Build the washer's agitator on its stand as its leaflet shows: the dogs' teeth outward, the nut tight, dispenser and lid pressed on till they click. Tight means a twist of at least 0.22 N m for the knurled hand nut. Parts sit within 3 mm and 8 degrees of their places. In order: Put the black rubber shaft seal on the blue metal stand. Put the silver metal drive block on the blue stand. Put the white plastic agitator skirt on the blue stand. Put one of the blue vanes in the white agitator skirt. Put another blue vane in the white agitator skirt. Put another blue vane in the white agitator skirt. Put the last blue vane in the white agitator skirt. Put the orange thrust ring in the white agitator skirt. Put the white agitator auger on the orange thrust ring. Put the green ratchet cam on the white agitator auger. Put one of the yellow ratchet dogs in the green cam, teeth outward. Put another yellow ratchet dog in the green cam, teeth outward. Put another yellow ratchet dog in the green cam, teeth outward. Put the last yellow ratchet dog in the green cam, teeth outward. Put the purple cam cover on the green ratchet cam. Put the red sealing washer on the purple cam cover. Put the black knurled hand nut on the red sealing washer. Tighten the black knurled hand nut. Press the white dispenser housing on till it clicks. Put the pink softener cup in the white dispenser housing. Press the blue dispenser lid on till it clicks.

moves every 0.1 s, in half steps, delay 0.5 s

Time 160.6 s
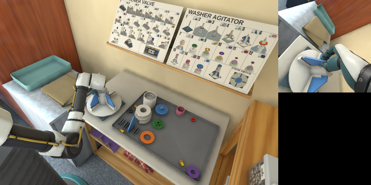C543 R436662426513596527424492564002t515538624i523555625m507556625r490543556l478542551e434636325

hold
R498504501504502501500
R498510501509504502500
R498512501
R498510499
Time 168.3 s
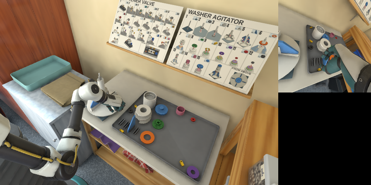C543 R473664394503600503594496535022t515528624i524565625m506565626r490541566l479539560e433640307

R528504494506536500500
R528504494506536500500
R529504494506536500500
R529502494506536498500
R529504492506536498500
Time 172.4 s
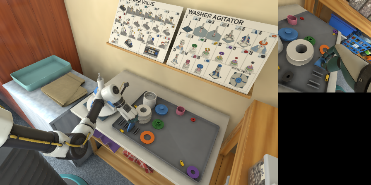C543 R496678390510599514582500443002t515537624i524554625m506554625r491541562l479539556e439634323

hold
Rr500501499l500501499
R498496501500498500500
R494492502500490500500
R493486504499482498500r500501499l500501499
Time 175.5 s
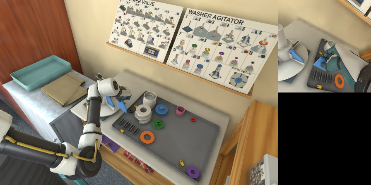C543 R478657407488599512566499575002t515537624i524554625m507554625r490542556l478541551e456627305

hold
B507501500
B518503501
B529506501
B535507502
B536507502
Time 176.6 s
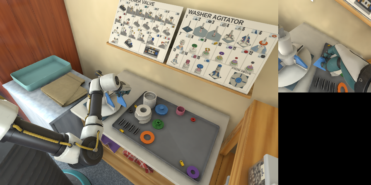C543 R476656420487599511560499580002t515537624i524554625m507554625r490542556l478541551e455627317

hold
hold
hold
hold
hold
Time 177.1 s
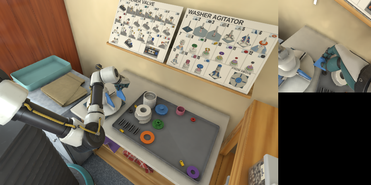C543 R474656431487599511560499580002t515537624i524554625m507554625r490542556l478541551e456626326

hold
R497496505500492500500
R493496512500482500500
R491494521500472500500
R490494525502464499500
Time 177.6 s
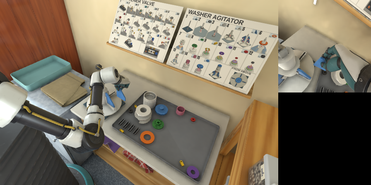C543 R474657431487599511560499580002t515537624i524554625m507554625r490542556l478541551e455626327

R489496528502460499500
R487496528502462499500
R487494527500462500500
R484492525500462500500
R484492523502462499500
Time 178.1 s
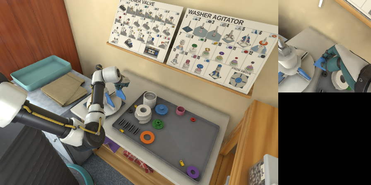C543 R474656432486599510553499585002t515537624i524554625m507554625r490542556l478541551e456626329

R483492521502462499500
R481492522500462500500i498493497m499490495l500501500
R479490522500462500500
R478490519502460499500
R478488517502460499500
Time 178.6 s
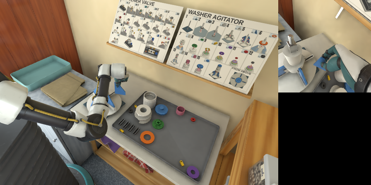C543 R471656440483599504516498599002t515537624i524554625m507554625r490542556l478541551e456623337

R477486513500462500500
R474484511500462500500
R475482509500462500500
R474480505500462500500
R475478501502462499500
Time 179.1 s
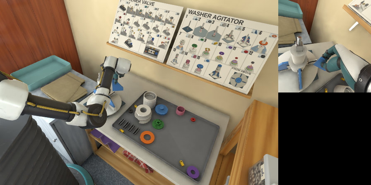C543 R466655446483599499480498598002t515537624i523554625m507553625r490543556l478542551e454621349

R477476498502462499500
R481476497500464500500
R482480497500468500500
R488498495500480500500
R493516496500490500500
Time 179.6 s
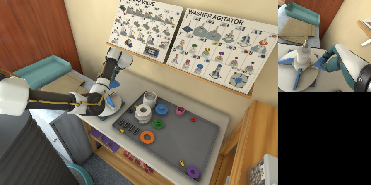C543 R460651449484599493447498585002t515537624i523554625m507553625r490543556l478542551e451616361

R497514497
hold
R497496497500500500500
R497496497
hold
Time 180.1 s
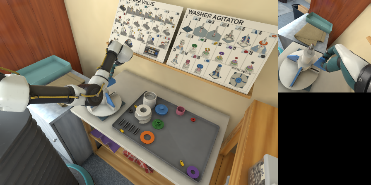C543 R456648449487599490424497565002t515537624i523554625m507553625r490543556l478542551e448612369

hold
R496502495
R493510490502498501500
R495512491
R496510495
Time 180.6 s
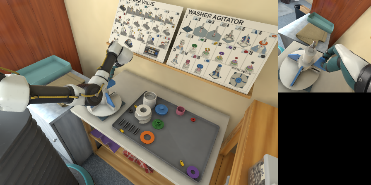C543 R456650448487599489423497564002t515537624i523554625m507553625r490543556l478542551e447612370

R498508499
R498508499
R498502499
hold
hold
hold
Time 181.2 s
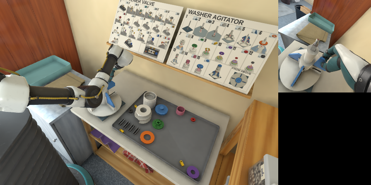C543 R455653447486599490423495563002t515537624i523554625m507553625r490543556l478542551e448613368

hold
hold
R497496497
hold
Rt500516494i499493498m498490495r499501500
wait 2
Rm500492496
hold
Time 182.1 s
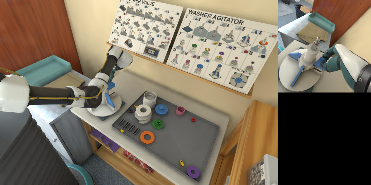C543 R455655447486599490423496563002t515537624i523554625m507553625r490543556l478542551e447614368

R497514497500498500500
R496536495
R495546495m499491495
R497542497
R498532499
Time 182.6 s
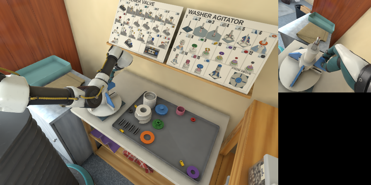C543 R455655447486599490423496563002t515537624i524554626m506553625r489543556l478542551e447614368

R498520499
R497514497
R497510497
R497510497
R498510499
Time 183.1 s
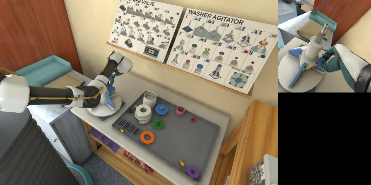C543 R455665447486598490422495562002t515537624i524554626m506553625r489543556l478542551e445615369

hold
hold
hold
Rt500513496i499495498m499493497
Rt500505499i500498499m500497499
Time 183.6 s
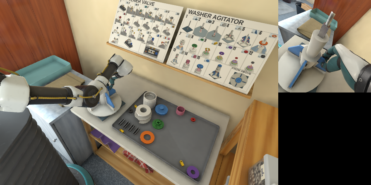C543 R455670447486598490422495562002t515537624i524554626m506553625r489543556l478542551e444615370

Rt500499500i500501500m500501500
Rt500497500i500503500m500503500
Rt500495500i500505500m500505500
Rt500492500i500510500m500510500r500500503l500500502
Rt500495500i499507500m500508500r500498506l501498505
Rt500499500m500505500r501496505l500499503
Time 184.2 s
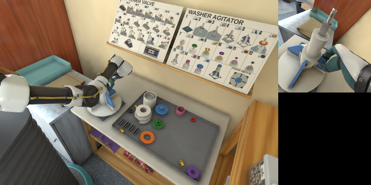C543 R455671447486599490422495562003t515536624i524554626m506554625r489543556l478542551e444615370

Rt500501500r500498505l501498505
R500484500r500501503l501499504
R502468501r500501503l501499503
R505444503r500500502l500500502
R505430503l500500501
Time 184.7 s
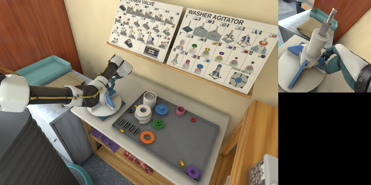C543 R455670447486599490422496562020t515529624i524563626m506563625r490543559l478541553e444615370

R504446501r500499501
hold
R498496499
hold
hold
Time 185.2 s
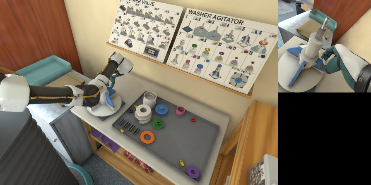C543 R455666447486599490422496562020t515530624i523564626m506564625r490541564l479539558e445614370

Rt500496501i500505501m500497498
Rt499485503i498518503m499486487
Rt500470501i496531501m499481470
Rt500464498i492534497m499483458
Rt501472496i494524495m501493467
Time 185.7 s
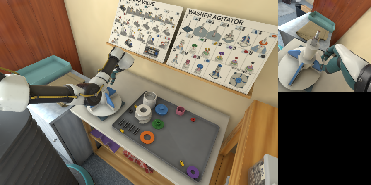C543 R456658448486599490422496562020t515530624i523564626m506564625r490540566l478539559e446612370

Rm501498482
Rm501499494
Ri499501500m500500495
Rm500501496
hold
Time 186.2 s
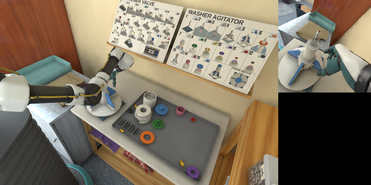C543 R456658448486599490422496562058t515498625i518598626m505543588r490540566l478539559e446612370

hold
R516498481502502499500t500501500i500499500
R535502461502506499500
R559502442501508498500
R573500434503510497500
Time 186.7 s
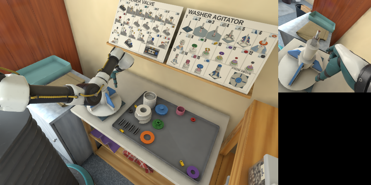C543 R456658448486599490422496562072t515488623i515606624m506543575r490540566l478539559e446612370

R583498431503512497500
R583496433501512498500
R582494436501510498500
R584492435503510495500
R584492435503512495500
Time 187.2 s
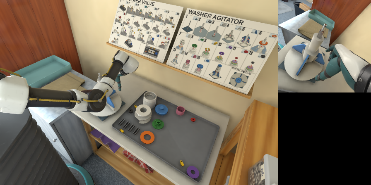C543 R466659440487599492425496566070t515489623i515604624m506543574r490540566l478539559e453614362

R586494435501512496500
R585496433501512498500
R583498433501512498500
R581502432501512496500
R580506430501512496500
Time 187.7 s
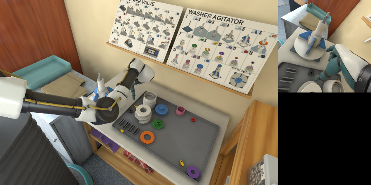C543 R489659422490599495432497573070t515489623i515604624m506543574r490540566l478539559e468608344

R575512427503510495500
R566518425503510495500
R555532420500512494500
R538544419501512496500
R513554428501510496500
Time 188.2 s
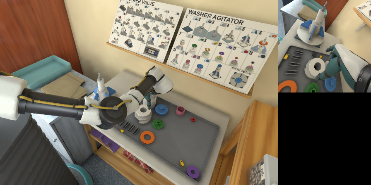C543 R513660405492600497441498580070t515489623i515604624m506543574r490540566l478539559e476598334

R490560441499510496500
R473560449498508494500
R459562457501508496500
R454554467501508496500
R458544476501508498500
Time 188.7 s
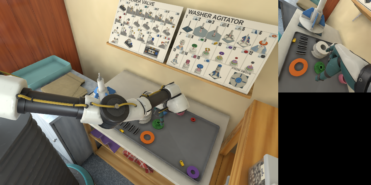C543 R529669385496600500449498586070t515489623i515604624m506543574r490540566l478539559e478594333

R469528486
R482510495500502500500
hold
hold
hold
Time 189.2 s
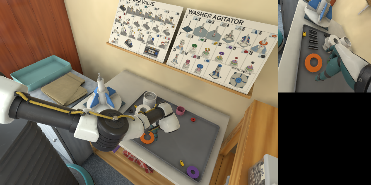C543 R521686373499600500456500590070t515489623i515604624m506543574r490540566l478539559e479595316

hold
hold
R497494503
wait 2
R496496499
hold
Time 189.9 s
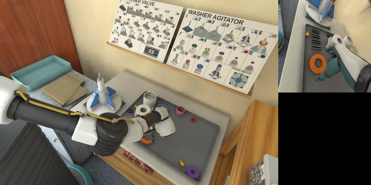C543 R519689372499600500457499590070t515489623i515604624m506543574r490540566l478539559e479595313

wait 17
R495514497
R495530495499502498500
R493530498
R496518499
R496512499
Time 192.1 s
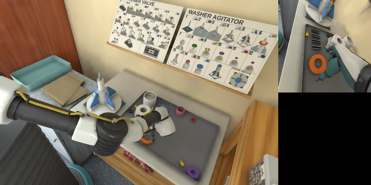C543 R519689372499600500457499590070t515489623i515604624m506543574r490540566l478539559e479595313

R496508499
hold
hold
hold
Rt500510502i500490502
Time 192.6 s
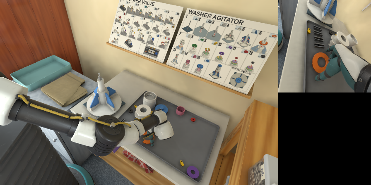C543 R518696372500600500458500591070t515489623i515604624m506543574r490540566l478539559e476602316

hold
Rt500509501i500491501
Rt500505500i500495500
Rt500504500i500496500
Rt500502500i500498500
Rt500505501i500494501m500500497r500500498l501500498
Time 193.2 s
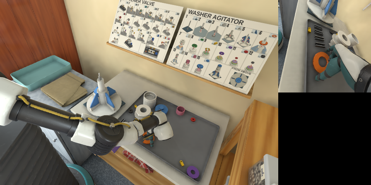C543 R518697372500600500458500591068t515491623i515603624m506543574r490540566l478539559e475603317

Rr500500497
R496492501t500507501i500493501m500500497l501500497
R496488499m500500497r500500497
R498484499m500500497r500500497l500500498
R498480499m500500497l500500498
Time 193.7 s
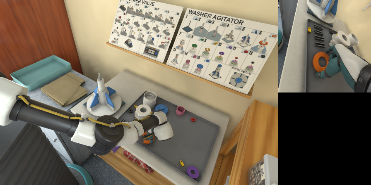C543 R518697372500600500458500591055t515499624i515594625m506543574r490540566l478539559e475603317

R496476501
R498470499m500501498r500501499l500501499
R496466499
R496458501
R496464501r500501499l500501499
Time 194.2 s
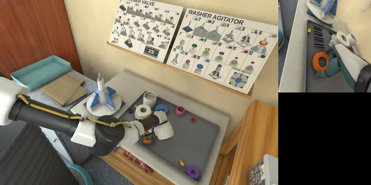C543 R518695372500600500458500591054t515499625i515593626m506544569r490540561l479539556e475602316

hold
R496492499
hold
hold
R503494503500508500500
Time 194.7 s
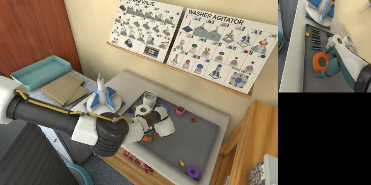C543 R518689372500600500458500591055t515499625i515593626m506545567r490541560l479540554e479593312

R512494507500518500500
R520492511500528500500
R525492514500536500500
R529492515499538498500
R529490515499538498500
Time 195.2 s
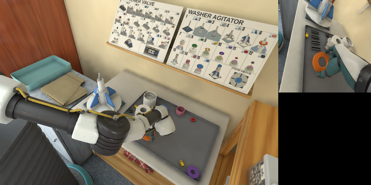C543 R519687372500600500459500591055t515499625i515593626m506545567r490541559l478541553e480591312

R528490517500538500500
R528490517502538499500
R528490517502538499500
R527490515499538498500
R527490515499540498500
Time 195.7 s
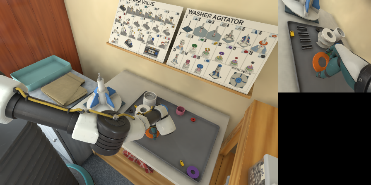C543 R526686375500600500486500599055t515499625i515593626m506545567r490541559l478541553e480590311

R525488516500540500500
R513484517500536500500
R502482514500534500500
R490484507499532498500
R480486502499530498500
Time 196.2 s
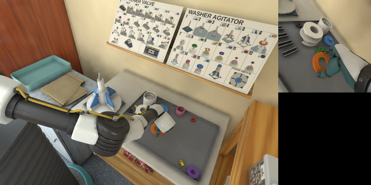C543 R534684379500600500522500598055t515499625i515593626m506545567r490541559l478541553e480591311

R473488499500528500500
R472490497502528499500
R470492496502528499500
R467492495502532499500
R465492495500536500500
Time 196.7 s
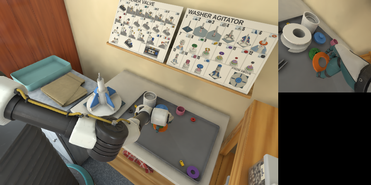C543 R536681383500600500551500586055t515499625i515593626m506545567r490541559l478541553e479593308

R463492494500538500500
R462492492500538500500
R462492492500538500500
R460494492501538502500
R461494494501538502500
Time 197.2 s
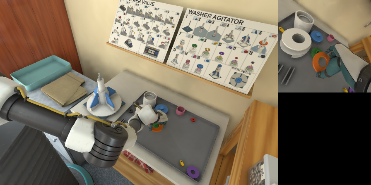C543 R530680382500600501570500571055t515499625i515593626m506545567r490541559l478541553e479590303

R463494494500538500500
R454496492498534501500
R429498491498522501500
R406500491500512500500
R393506495
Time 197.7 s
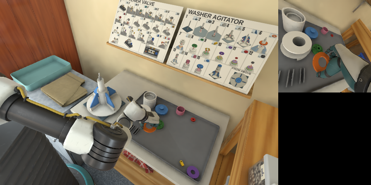C543 R519680380500600501592500539055t515499625i515593626m506545567r490541559l478541553e479589302

R399512509
R427522535
R455528556
R487524558
R508516543
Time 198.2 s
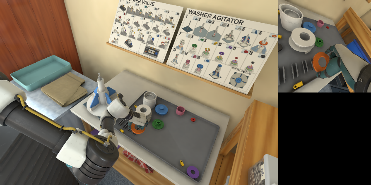C543 R502680378500600502598499518055t515499625i515593626m506545567r490541559l478541553e472601297

R510506520
R504500505
hold
hold
hold
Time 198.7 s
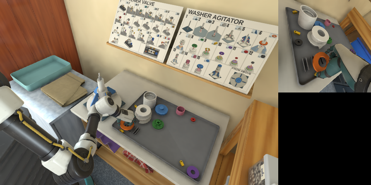C543 R489686388500600501598500518055t515499625i515593626m506545567r490541559l478541553e450628302

hold
R500498500
hold
R500498500
hold
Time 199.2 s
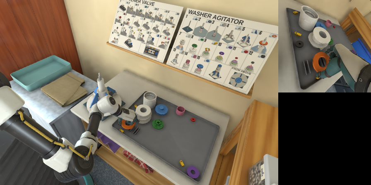C543 R490687389500600501598500518055t515499625i515593626m506545567r490541559l478541553e449629305

hold
R499516502
R499534502
R496532501
R498516501t499505500i500495500
Rt500502500i500498500
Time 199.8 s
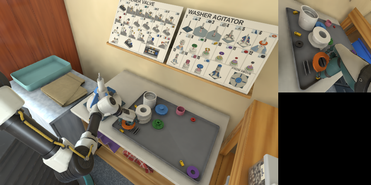C543 R490687389500600501598500518055t515499625i515593626m506545567r490541559l478541553e449629305

Rt500499500i500501500
Rt500497500i500503500
R498498501t500496500i500504500
hold
Ri500503500m500499503r500500502l500500502
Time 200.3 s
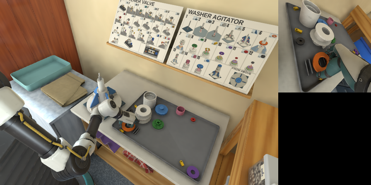C543 R490693389500600501598500518055t515499624i515593625m506545567r490541559l478541553e445632306

Rm500499505r500499505l500500503
R498496501502500499500m500500506l501498505
R499498498513500503500m500500504r500499504l501498503
R503498495526500505500m500500503l500499503
R502500493535500507500r500500502
R500500494537500506500l500500501
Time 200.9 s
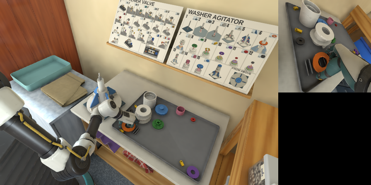C543 R490693389500600501598500518062t515495624i515598625m506544567r490541559l478541554e445632306

R500500494537500506500
R500502494537500506500
R500502494537500506500
R498502494535500507500
R497500497522500504500
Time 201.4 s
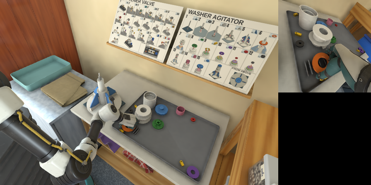C543 R491694389497598518598500518062t515494624i515599625m506544574r490540565l478539559e449627299

hold
hold
R499498502t500506500i500495500
hold
Ri500495500
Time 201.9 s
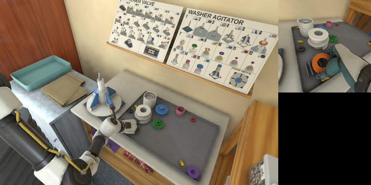C543 R491694389492587549598500518062t515494624i515599625m506544574r490540566l479539559e452621289

Rt500502500i500495500
Rt500504501i500496501r500500499
Rt500507501i500495501m500500497r500500497l500500498
hold
R499492502t500507500i500494500m500500497r500500497l501500497
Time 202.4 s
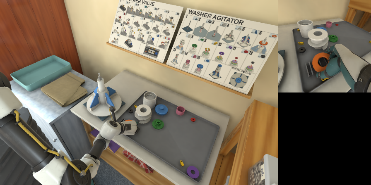C543 R491694388491585552598500518055t515499624i515595625m506544574r490540566l479539559e452620288

R499486502m500500497r500500497
R498476501m500500497l501501498
R498466501m500500497r500501498l500501498
R499454502
R499448502m500500498r499501498l500501498
R498464501
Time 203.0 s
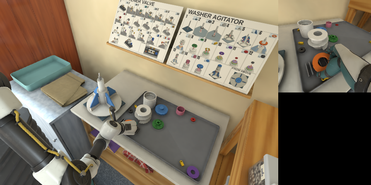C543 R491694388491585552598500518054t515500625i515594625m506544571r490540563l479539557e452620288

hold
hold
R497498503
hold
R497496505500498500500t501508501i501492501r500501500
